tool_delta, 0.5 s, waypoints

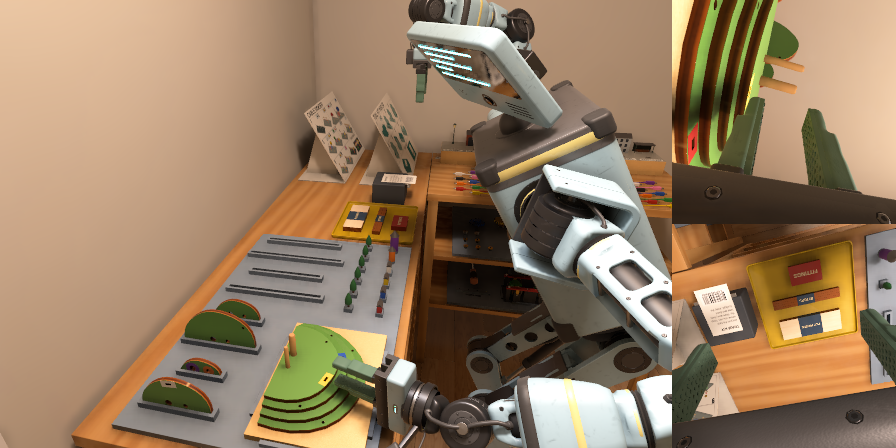R 230 240 1247, 0 100 0, -23 0 -97, 110. L -2 548 533, -85 5 53, -7 -100 -1, 30. Base. Camera 635, -1 46 89, 100 2 0

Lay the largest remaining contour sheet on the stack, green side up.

R500500500 L493548512513522471505 B500500500
